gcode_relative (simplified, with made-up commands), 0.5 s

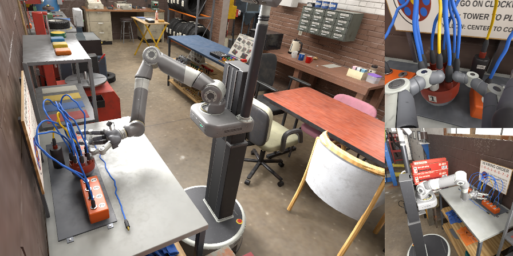R 749 21 132, 95 26 -14, 26 -96 -1, 13, tips 0 -20 157, 30 125 157, 0 17 160, -30 116 164. Base. Camera 765 1181 904, -39 -77 -50, -91 41 7

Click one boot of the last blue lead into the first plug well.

G91 G1 X-80.1 Y10.8 Z38.4 A-7.8 B1.5 C6.8 S21.7
M100 (thumb) 0.0 -2.4 1.6
M100 (middle) 0.0 2.7 0.0
M100 (ring) 0.0 6.6 -6.2
